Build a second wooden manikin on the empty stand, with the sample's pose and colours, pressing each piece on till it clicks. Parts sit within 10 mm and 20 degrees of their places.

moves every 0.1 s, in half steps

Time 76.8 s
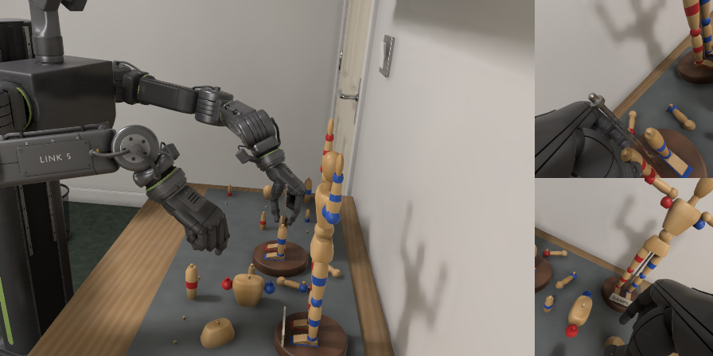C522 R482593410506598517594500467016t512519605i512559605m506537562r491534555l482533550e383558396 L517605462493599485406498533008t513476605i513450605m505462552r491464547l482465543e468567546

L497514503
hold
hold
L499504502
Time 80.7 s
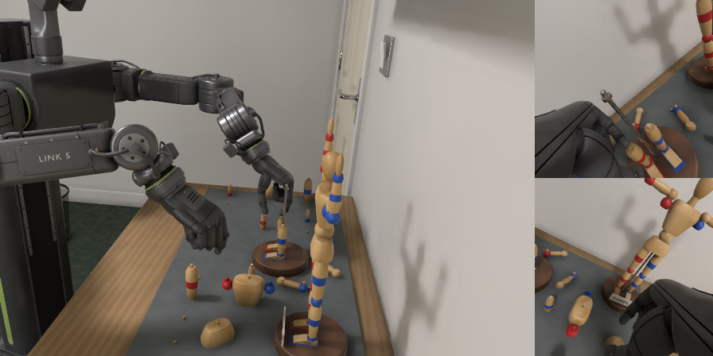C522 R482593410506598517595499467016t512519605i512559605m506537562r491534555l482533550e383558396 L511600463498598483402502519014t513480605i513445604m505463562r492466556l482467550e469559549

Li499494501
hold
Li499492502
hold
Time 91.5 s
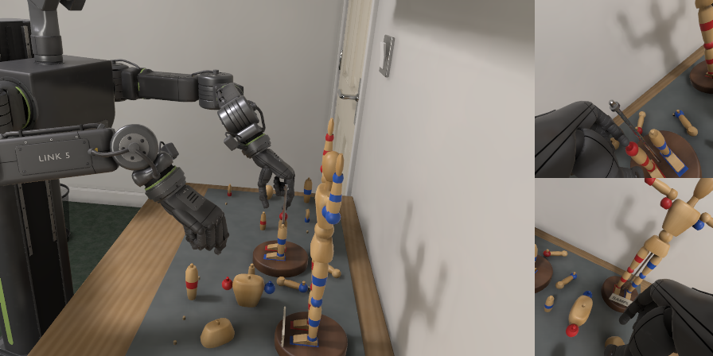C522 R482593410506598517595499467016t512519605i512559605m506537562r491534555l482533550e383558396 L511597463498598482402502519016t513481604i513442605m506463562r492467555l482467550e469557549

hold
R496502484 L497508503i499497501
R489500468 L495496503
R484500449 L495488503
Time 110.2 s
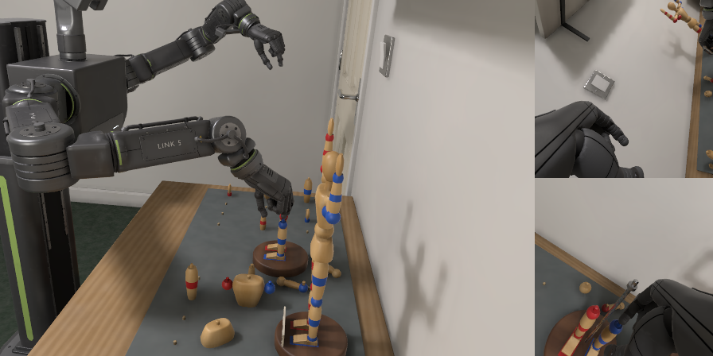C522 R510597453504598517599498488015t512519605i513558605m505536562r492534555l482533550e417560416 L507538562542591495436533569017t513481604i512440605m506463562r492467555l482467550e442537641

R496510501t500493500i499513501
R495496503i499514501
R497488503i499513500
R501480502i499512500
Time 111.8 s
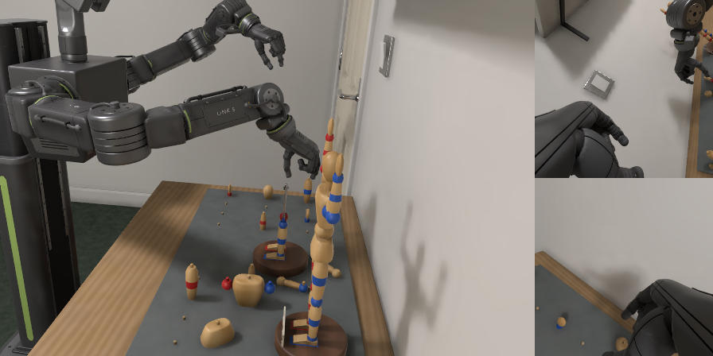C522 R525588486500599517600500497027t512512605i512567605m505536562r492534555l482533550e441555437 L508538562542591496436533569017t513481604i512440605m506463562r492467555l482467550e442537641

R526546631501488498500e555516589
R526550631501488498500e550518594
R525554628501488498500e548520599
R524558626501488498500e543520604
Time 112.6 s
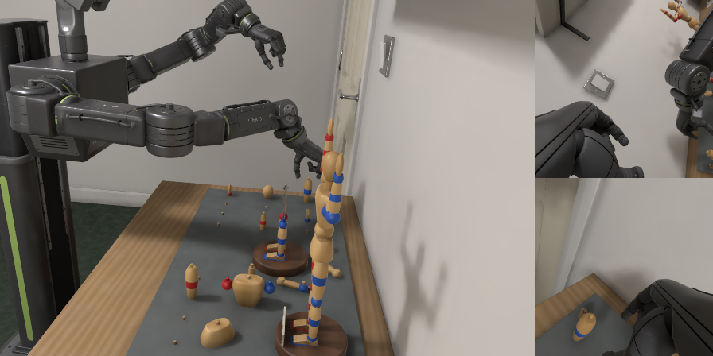C522 R534603526498599517599501511027t512512605i512567605m505536562r492534555l482533550e455562468 L508538562542591496436533569017t513481604i512440605m506463562r492467555l482467550e442537641

R508528557
R504514530501496498500
hold
hold
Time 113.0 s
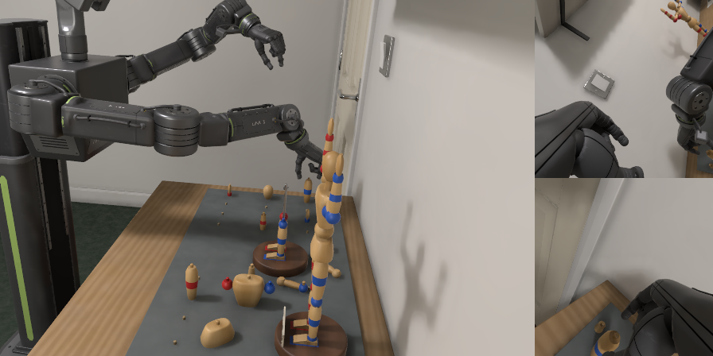C522 R536608536497599517599500516027t512512605i512567605m505536562r492534555l482533550e456564476 L508538562542591496436533569017t513481604i512440605m506463562r492467555l482467550e442537641

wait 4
R497502497
R497500495
hold
hold
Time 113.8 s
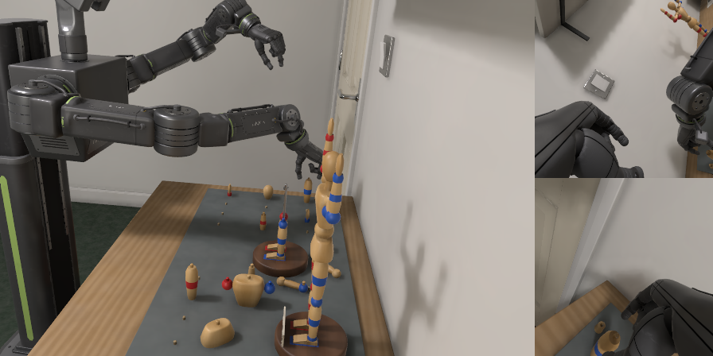C522 R536608536497599517599500516027t512512605i512567605m505536562r492534555l482533550e456564476 L508538562542591495436533569017t513481604i512440605m506463562r492467555l482467550e442537641

hold
R497514497t500502500i500497500
R497526497t500504500i500495500
R497532497t500504500i500495500
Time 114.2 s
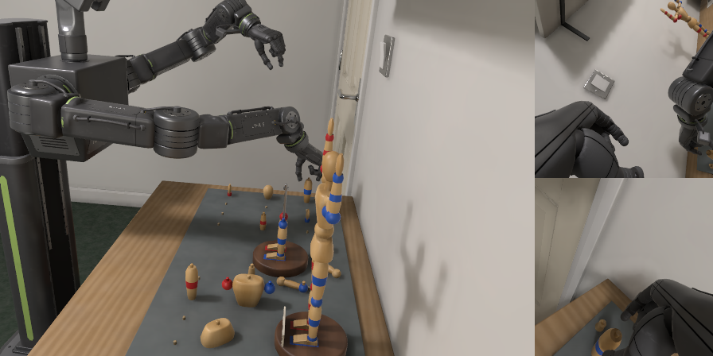C522 R536609536497599517599500516024t512514605i512565605m505536562r492534555l482533550e456565476 L508538562542591495436533569017t513481604i512440605m506463562r492467555l482467550e442537641

R499528498t500505500i500494500
Rt500504500i500494500
Rt500505500i500494500
Rt500505500i500494500
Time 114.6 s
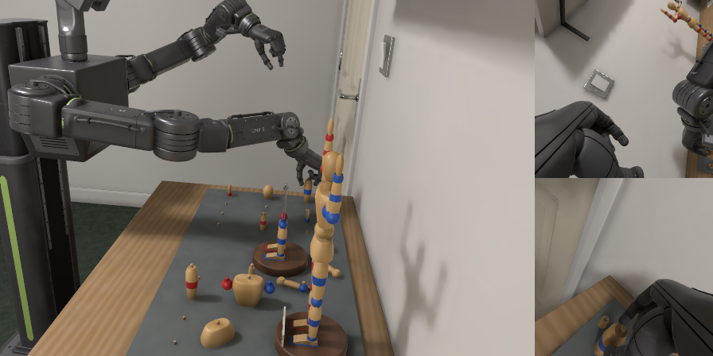C522 R536613536497599517599500516015t513519605i512558606m505536562r492534555l482533550e456567476 L508538562542591495436533569017t513481604i512440605m506463562r492467555l482467550e442537641

Rt500505500i501494500
Rt500505500i501494500
Rt500505500i501494500
Rt500503499i500496499
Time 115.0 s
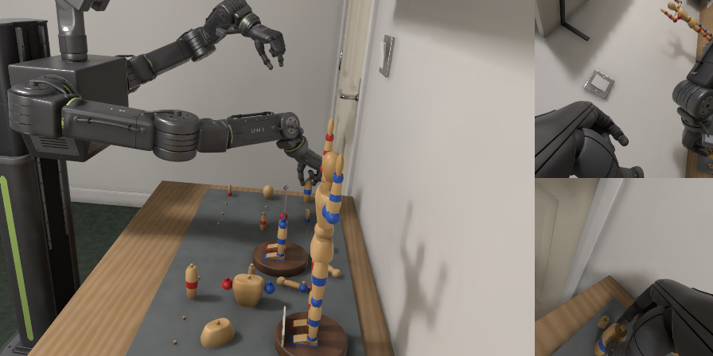C522 R536613536497599517599500516010t513522605i513553606m505536562r492534555l482533550e456567476 L508538562542591496436533569017t513481604i512440605m506463562r492467555l482467550e442537641

Rt501508498i501492497m500500499r500500499l500500499
Rt501511497i502489496m500500497r500500497l501500498
Rt501511497
Rt501513497i502489497m500500497l501500498
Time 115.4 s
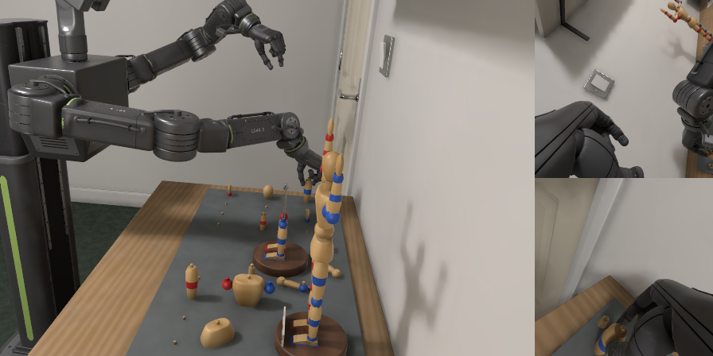C522 R536613536497599517599500516009t513523605i514552605m505536560r492534553l482533548e456567476 L508538562542591496436533569017t513481604i512440605m506463562r492467555l482467550e442537641

R496496499t501512497m500500497r500500498l500500498
R497490497r500500498
R497482497
R497474495i501488496m500500497r500500498l500500498
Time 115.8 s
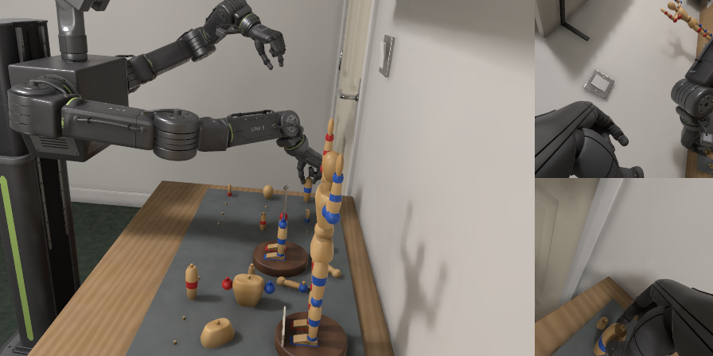C522 R536611535497599517599500516009t513523605i514553606m505536557r492534551l482533546e456566476 L508538562542591495436533569017t513481604i512440605m506463562r492467555l482467550e442537641

R497466476
R497460453
R498454420m500501498r500501498l501501498e495472440
R499452396e487472423
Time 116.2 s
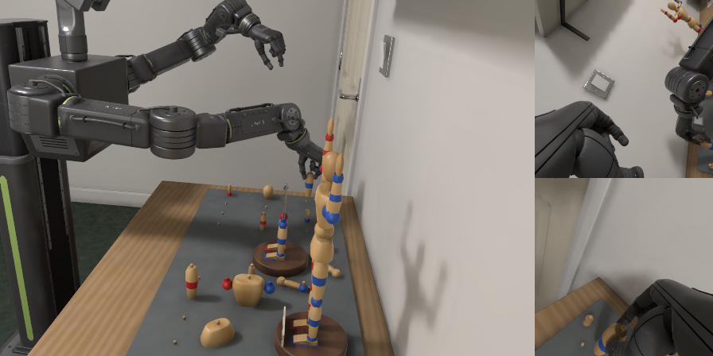C522 R536605528498599517599500516009t513523605i513552606m505537554r492534549l482534544e455563470 L508538562542591495436533569017t513481604i512440605m506463562r492467555l482467550e442537641

R498452379e483474416
R496452370e476478412
R496454365e473482415
R494456363r500501499l499501499e469484420
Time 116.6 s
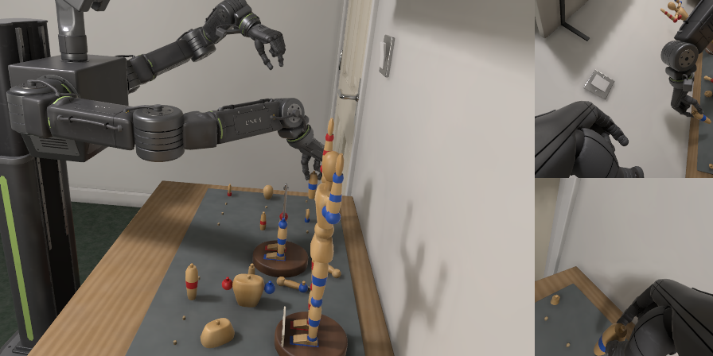C522 R536598511498599517599500516009t513523605i513552606m505537553r492535548l483534543e452560456 L508538562542591495436533569017t513481604i512440605m506463562r492467555l482467550e442537641

R492456362e467484426
R488458363e466486430
R486458363e463484433
R482460363
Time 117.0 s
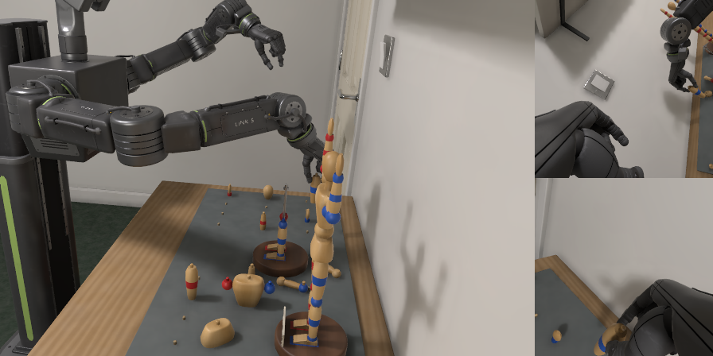C522 R535590486498598517599500516009t513523605i513552606m505537553r492535547l481535543e446558444 L508538562542591495436533569017t513481604i512440605m506463562r492467555l482467550e442537641

R478462362
R473464365
R462468366
R450470371
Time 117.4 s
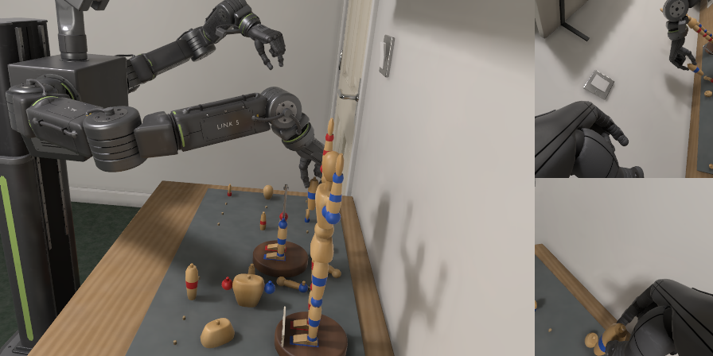C522 R531585468498598517599500516009t513523605i513552606m505537553r492535547l481535543e439557434 L508538562542591496436533569017t513481604i512440605m506463562r492467555l482467550e442536641

R431478386
R418484409
R424494447e435498444
R439500480e449496460
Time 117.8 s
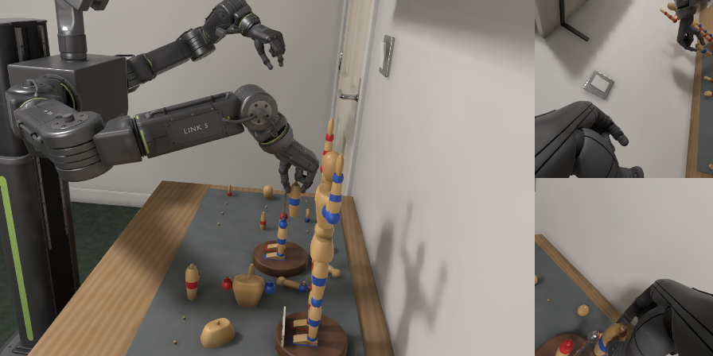C522 R519582452498599517599499515009t513523605i513552606m505537553r492535547l481535543e427557423 L508538562542591496436533569017t513481604i512440605m506463562r492467555l482467550e442536641

R462504501
hold
hold
hold
hold
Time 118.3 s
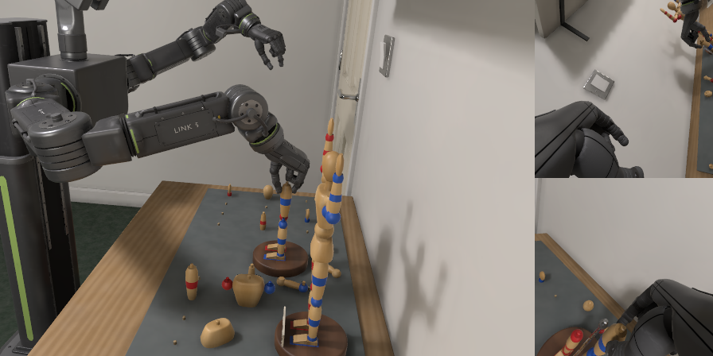C522 R516582452498599517599500516009t513523605i513552606m505537553r492535547l481535543e424557420 L508538562542591496436533569017t513481604i512440605m506463562r492467555l482467550e442536641

hold
hold
hold
R497500503
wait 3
R498504499
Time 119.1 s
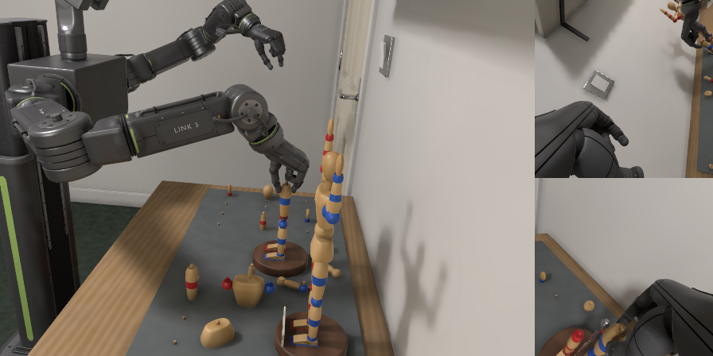C522 R516582452497599517599500516009t513523605i513552606m505537553r492535547l481535543e424557420 L508538562542591496436533569017t513481604i512440605m506463562r492467555l482467550e442536641

R498506499
R498508499
R498508501
R498510501
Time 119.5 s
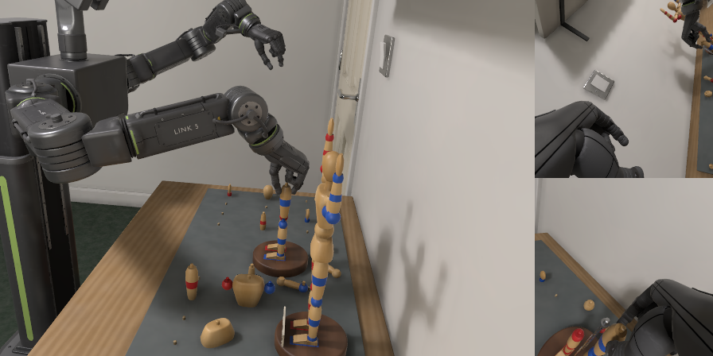C522 R516583452497598517599500516009t513523605i513552606m505537553r492535547l481535543e424557420 L508538562542591496436533569017t513481604i512440605m506463562r492467555l482467550e442536641

R498512501
R498514501
R498514501
hold
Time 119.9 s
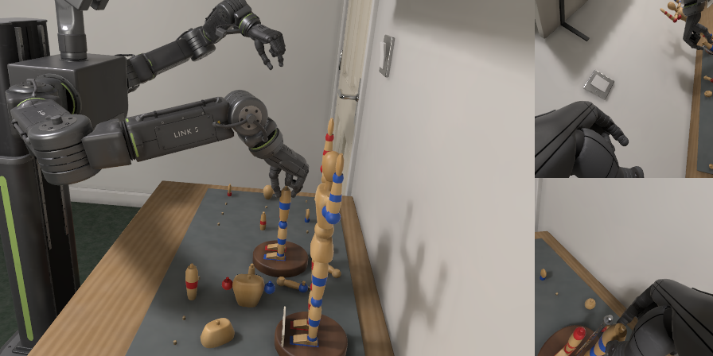C522 R516585452497599517599500516009t513523605i513552606m505537553r492535547l481535543e423558420 L508538562542591496436533569017t513481604i512440605m506463562r492467555l482467550e442536641

hold
hold
hold
Rt502512497r499501500
R498502499t501506499i501494499
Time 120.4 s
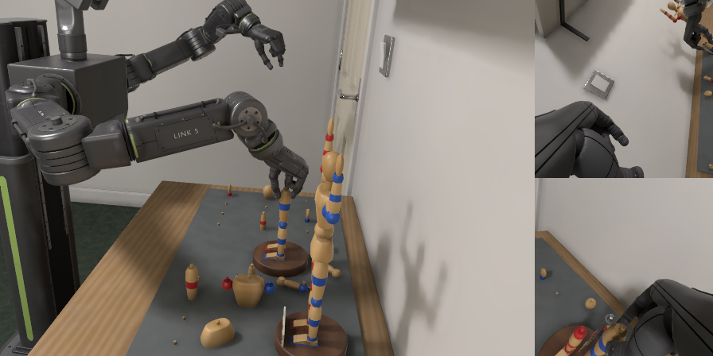C522 R516585452497599517599500516009t513523605i513552606m505537553r491536547l481535543e423558420 L508538562542591496436533569017t513481604i512440605m506463562r492467555l482467550e442536641

Rt499500500i500500501r500499500
R496500499t500499500i500501500r501499500
Rt500498500i500501499
R496498501t500498500i500502499
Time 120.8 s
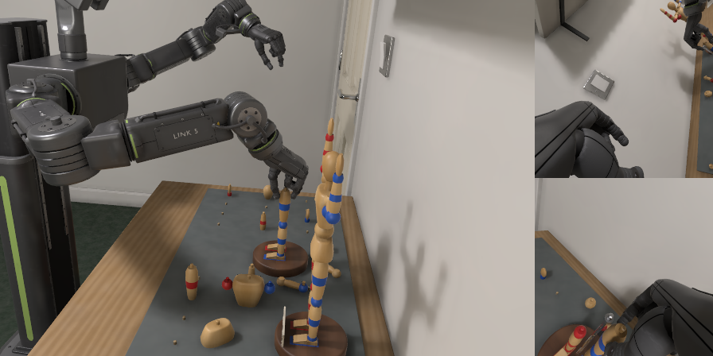C522 R516585452497599517599500516012t513521605i513554606m505537553r492535547l481535543e423558419 L508538562542591496436533569017t513481604i512440605m506463562r492467555l482467550e442536641

Rt500497500i500503500
R498484501t500495500i500507500m500500503r499500503l500499503
R498460501t500497500i500505500m500500505r499499503l500499502
R491450502496500499500m500500505r500499506l501498505
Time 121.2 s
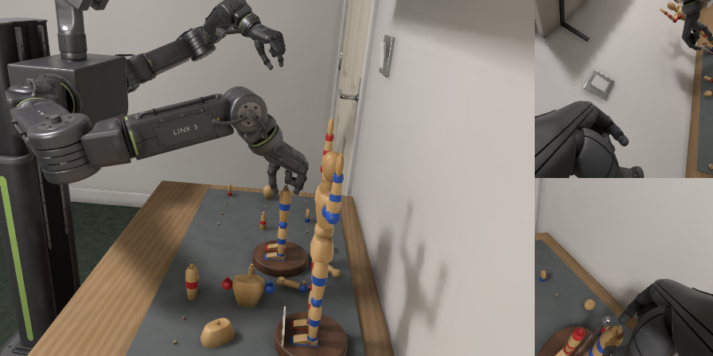C522 R515582452497599517599500516019t513517605i513560606m505537556r491534550l481534545e423557420 L508538562542591496436533569017t513481604i512440605m506463562r492467555l482467550e442536641

R481460501486500498500m500500505l501499502
R472478502476500495500m500500504
R466490501470500495500t500501500m500499504r500500502l500500501
R470496502474500497500m500500502
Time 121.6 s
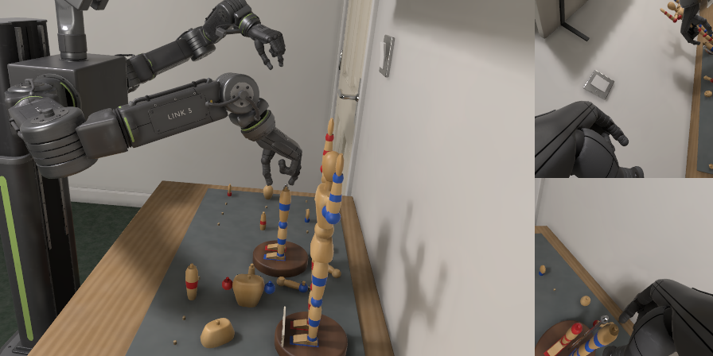C522 R512578452500600505599500516019t513518605i513561606m505537562r492534554l482533547e422554419 L508538562542591496436533569017t513481604i512440605m506463562r492467555l482467550e442536641

R479498500r500500502
Rl500500501
Rl500500502
hold
hold
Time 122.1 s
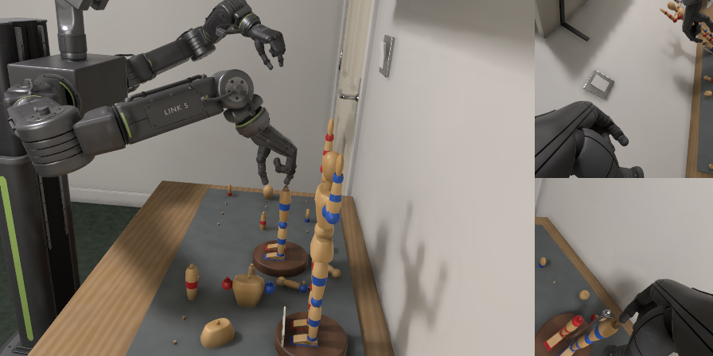C522 R510578452500600500599500515018t513518605i513561606m505537562r492534556l482533549e421554418 L508538562542591496436533569017t513481604i512440605m506463562r492467555l482467550e442536641

R496506501
R496512499
R496518499
R499520498
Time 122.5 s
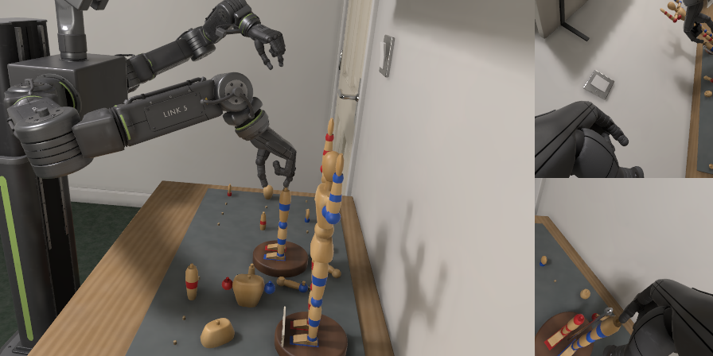C522 R510579452500600500599500516018t513518605i513560605m505537562r492534556l482533550e420554418 L508538562542591496436533569017t513481604i512440605m506463562r492467555l482467550e442536641

R499522498
R499526496
Ri499501500
hold
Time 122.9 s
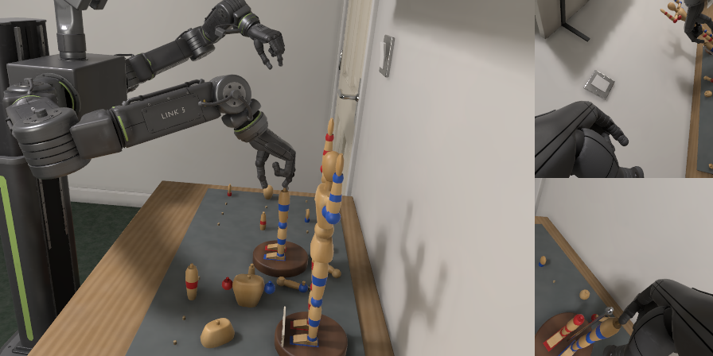C522 R510580452502600500599498516017t513518605i513558605m505537562r492534556l482533550e420555417 L507537562542591495436533569017t513481604i512440605m506463562r492467555l482467550e442536641

Ri499503501
hold
Ri500505502
hold
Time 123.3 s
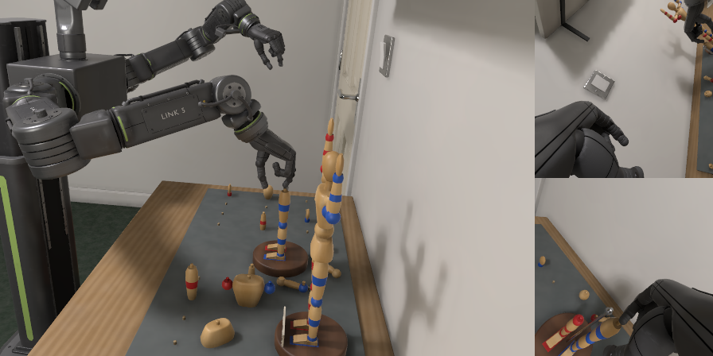C522 R510580452502600501599498516017t513518605i513559605m505537562r492534556l482533550e420555417 L507538562542591495436533569017t513481604i512440605m506463562r492467555l482467550e442536641

Ri500505502
hold
Ri500504501
hold
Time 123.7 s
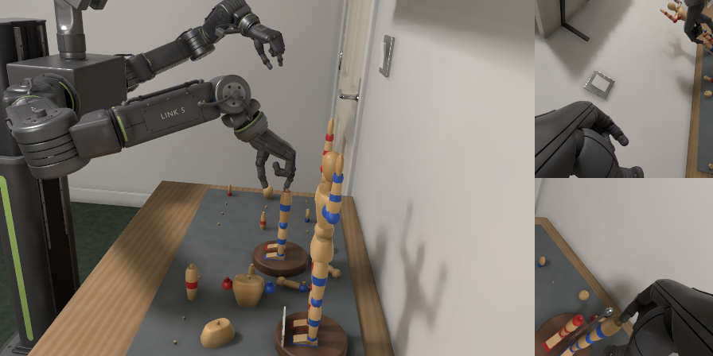C522 R510580452502600501599498516019t513518605i512562606m505537562r492534556l482533550e420555417 L507538562542591495436533569017t513481604i512440605m506463562r492467555l482467550e442536641

hold
Ri500501501
R499520498t500497499i500503500
R498508499t500494500i500506500
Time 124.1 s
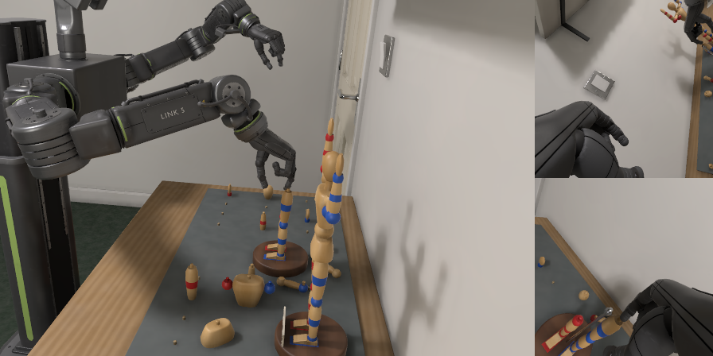C522 R510580452502600501599498516021t513517605i512565606m505537562r492534556l482533550e420555417 L507538562542591495436533569017t513481604i512440605m506463562r492467555l482467550e442536641

R496496501
R496488501
R492482498
R478484483498496501500i500499500
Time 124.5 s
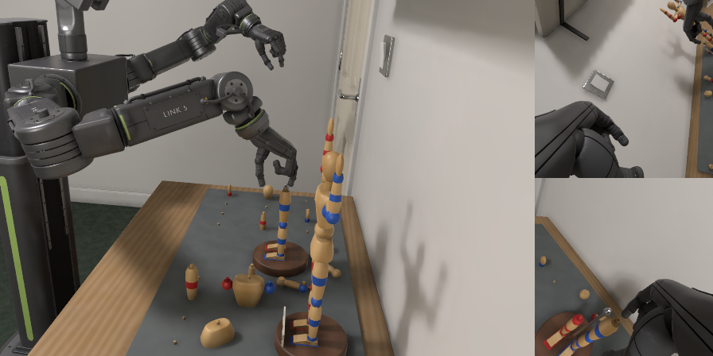C522 R510578451500600500599500516028t513513605i512569606m505537562r492534556l482533550e420554418 L508538562542591496436533569017t513481604i512440605m506463562r492467555l482467550e442536641

R458498467494492498500i500497500e462492479
R440528449490484497500
R426554439488480497500
R416570432486478498500
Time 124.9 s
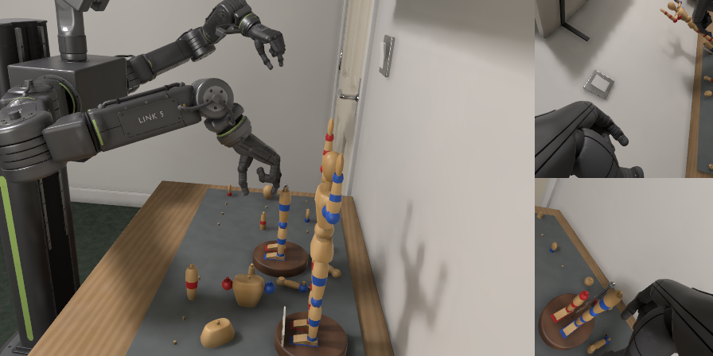C522 R501582444502600495597499523027t513512605i512566606m505537562r492534556l482533550e412555413 L508538562542591496436533569017t513481604i512440605m506463562r492467555l482467550e442537641

R408576429486478498500
R402578428488480499500
R402578428488480497500
R406580429490482497500
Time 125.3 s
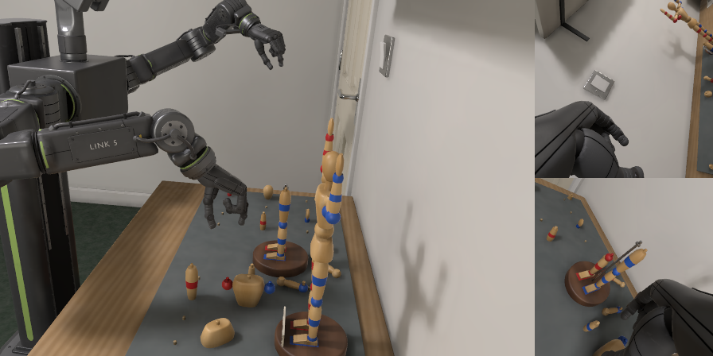C522 R486594432505599489594499534027t513512605i512566606m505537562r492534556l482533550e394559407 L508538562542591496436533569017t513481604i512440605m506463562r492467555l482467550e442537641

R413580433490484497500
R427578443492486498500
R442568456494488498500
R464548475496492499500
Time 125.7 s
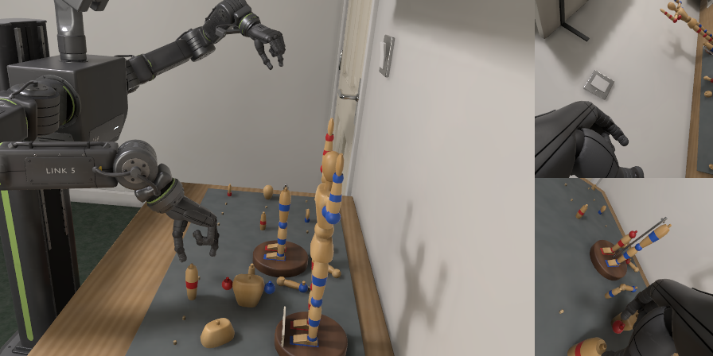C522 R475606423507599485591499542027t513512605i512566606m505537562r492534556l482533550e379560406 L508538562542591496436533569017t513481604i512440605m506463562r492467555l482467550e442537641

R481526488
hold
hold
hold
R498504501i500498500
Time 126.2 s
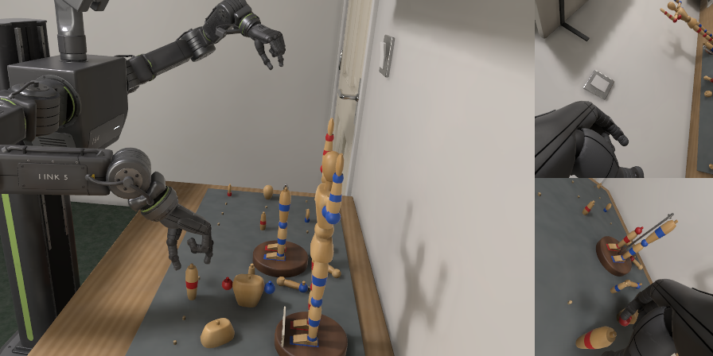C522 R474608422508599485591500543027t513512605i512566606m505537562r492534556l482533550e377560406 L508538562542591496436533569017t513481604i512440605m506463562r492467555l482467550e442537641

R498514501t500505500i500494500
R498526501
R498530501i500493500
R498528501t500505500i500493500
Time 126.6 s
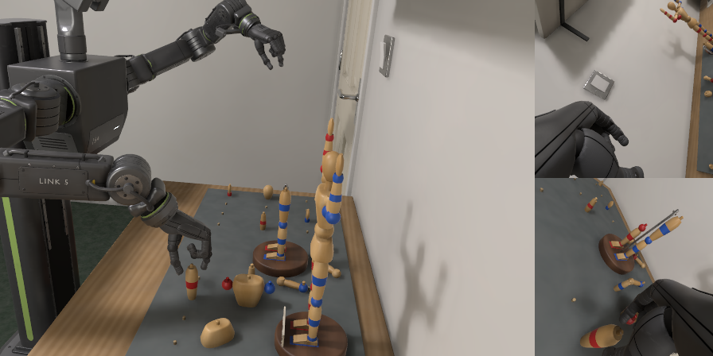C522 R474611422508599484591500543019t513517605i512560606m505537562r492534556l482533550e377560406 L508538562542591496436533569017t513481604i512440605m506463562r492467555l482467550e442537641

Rt499505500i500493500
R499510502t500505500i501493500
Rt500506500i501493500
Rt500506500i501493500
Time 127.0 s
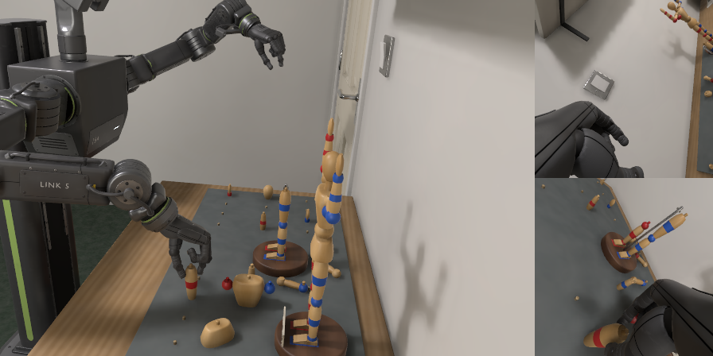C522 R474613422508599485591500543011t513521605i513553606m505537562r492534556l482533550e377560406 L508538562542591496436533569017t513481604i512440605m506463562r492467555l482467550e442537641

Rt500504499i500495499
R498502501t501508498i501491497m500500499r500500498l501500499
Rt501510497i502489496m500500497l501500498
Rt501511497r500500497
